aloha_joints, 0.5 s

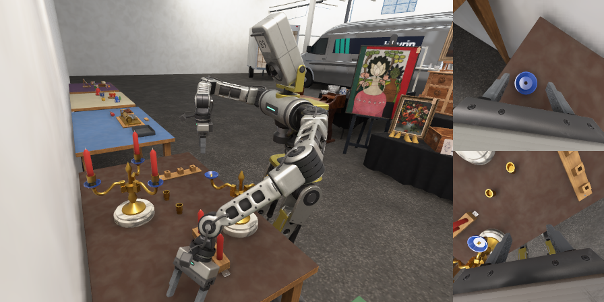R joints 101 27 -98 105 -82 85 -95, 405 -61 1008, 1 0 -100, -13 -99 -1, 72. L joints 80 54 -116 63 66 -37 -114, 569 509 818, 43 30 -85, 58 -82 0, 76. Torso joints 437. Base. Camera 600 944 1418, -27 -88 -38, -96 28 4
[1.396, 0.946, -2.027, 1.093, 1.158, -0.651, -1.985, 0.69, 1.760, 0.465, -1.704, 1.835, -1.431, 1.475, -1.663, 0.65, 0.437, 0.000, 0.000, 0.000]

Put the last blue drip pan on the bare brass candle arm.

[1.301, 0.880, -2.016, 0.977, 1.173, -0.578, -1.987, 0.69, 1.760, 0.465, -1.704, 1.835, -1.431, 1.475, -1.663, 0.65, 0.437, 0.000, 0.000, 0.000]
